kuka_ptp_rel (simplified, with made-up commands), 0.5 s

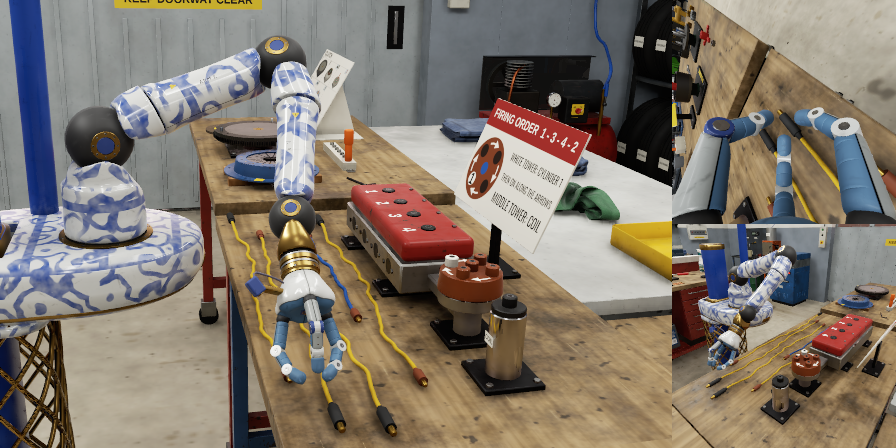R joints -13 65 -55 125 -1 -10 -101, 356 -396 889, 0 -76 -65, -1 65 -76, 28, tips 0 -22 146, 20 11 146, -19 11 146. Torso joints 582. Base. Camera 150 -1378 1437, 22 92 -31, 97 -22 2

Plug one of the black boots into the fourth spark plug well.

PTP_REL {A1 3.22, A2 3.96, A3 1.98, A4 -6.29, A5 0.54, A6 1.56, A7 1.14}
GRIP(30.8)
SET_thumb({thumb_x 0.0, thumb_y -1.4, thumb_z 0.5})
SET_index({index_x 1.6, index_y 1.1, index_z 0.3})
SET_middle({middle_x -2.2, middle_y 0.8, middle_z 1.0})
